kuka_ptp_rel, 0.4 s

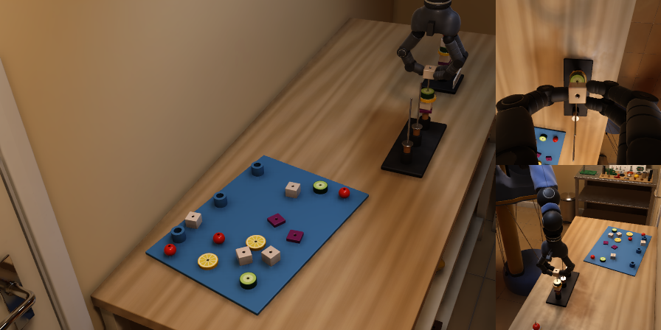R joints 5 128 -93 77 -4 51 -61, 39 -1132 167, 0 0 -100, -83 55 0, 23, tips 0 -25 159, 15 20 160, -15 21 160. Torso joints 671. Base. Camera 545 177 897, -3 -81 -58, -99 9 -8

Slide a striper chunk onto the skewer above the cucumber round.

PTP_REL {A1 0.28, A2 -1.98, A3 -0.26, A4 0.25, A5 0.15, A6 -2.28, A7 0.12}
GRIP(8.6)
